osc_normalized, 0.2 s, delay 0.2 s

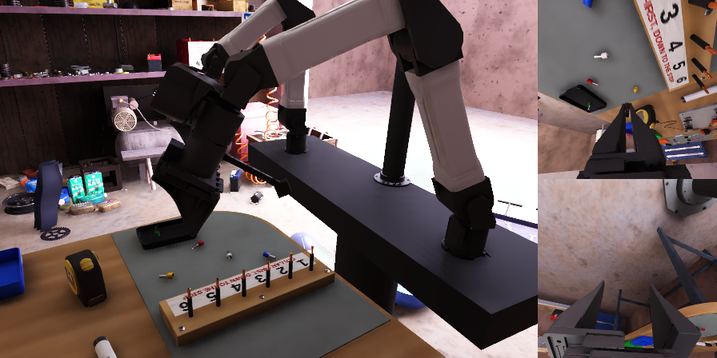R 348 -323 38, 35 13 -93, -40 92 -3, 75. L 491 148 78, 46 -16 -87, 33 94 1, 8. Camera 621 687 382, -40 -84 -38, -90 43 1

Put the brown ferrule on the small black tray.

[0.000, 0.000, 0.000, 0.000, 0.000, 0.000, -1.00, 0.010, -0.258, -0.054, -0.002, -0.007, -0.126, 0.88]
